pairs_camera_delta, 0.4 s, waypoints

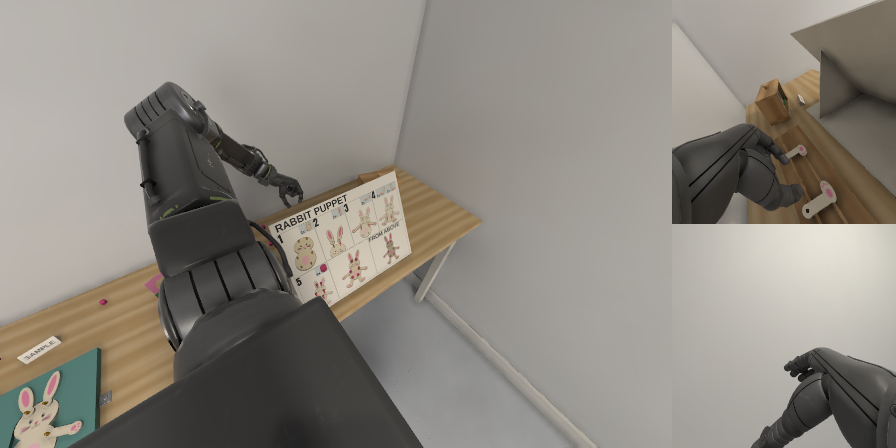R 562 113 61, 27 -53 80, 96 16 -22, 81, tips 13 -10 103, 18 89 104, 3 90 105, -11 90 102, -24 88 86. L -142 -72 787, 15 82 56, -81 43 -41, 16, tips 13 -20 104, 13 -60 105, 6 -36 62, -8 -34 55, -18 -32 50. Base. Head 56 46. Camera 670, 0 -69 -72

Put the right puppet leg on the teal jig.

R: position x=+0 y=-1 z=+0 | L: position x=+0 y=+86 z=+89 rotation rx=+0.2 ry=-0.2 rz=-0.3 grip=+1 thumb thumb_x=+0 thumb_y=+0 thumb_z=+0 index index_x=+0 index_y=+1 index_z=+0 middle middle_x=+0 middle_y=+0 middle_z=+0 ring ring_x=+0 ring_y=+0 ring_z=-1 little little_x=+0 little_y=+0 little_z=+0 | base forward=+0 left=+0 turn_left=+0.0 | head pan=-0.1 tilt=+0.0
